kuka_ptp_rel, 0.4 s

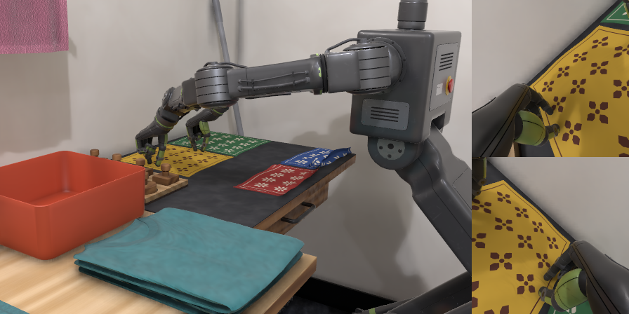R joints 74 4 -84 44 55 -50 37, 682 -13 775, -1 2 -100, 98 19 -1, 6, tips 15 28 124, 16 53 126, 7 44 74, -10 40 66, -21 39 59. L joints 80 30 -98 63 -118 45 -134, 672 196 776, 0 -1 -100, -100 4 0, 5, tips 15 -38 125, 15 -72 126, 6 -43 74, -10 -41 66, -22 -40 59. Torso joints 343. Base. Camera -342 1244 1201, 55 -79 -27, -82 -57 2

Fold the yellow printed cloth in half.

R: GRIP(2.7)
R: SET_thumb({thumb_x 0.0, thumb_y 1.3, thumb_z -0.5})
R: SET_index({index_x 0.2, index_y -1.5, index_z -0.4})
L: PTP_REL {A1 0.33, A2 0.24, A3 0.08, A4 0.44, A5 0.12, A6 0.37, A7 -0.01}
L: GRIP(0.0)
L: SET_thumb({thumb_x 0.1, thumb_y -6.5, thumb_z 0.1})
